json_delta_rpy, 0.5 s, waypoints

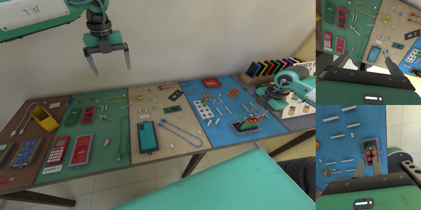R 323 -600 105, 2 0 -100, -99 14 -2, 25. L 578 -4 320, 0 0 -100, 0 -100 0, 110. Base. Camera 129 -29 559, 65 -23 -73, -33 -94 0

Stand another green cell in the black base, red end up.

{"right": {"position": {"x": 144.6, "y": 103.5, "z": 20.2}, "rotation": {"roll": 0.0, "pitch": 0.5, "yaw": 0.4}}, "left": {"position": {"x": 0.4, "y": 0.2, "z": -0.2}}}
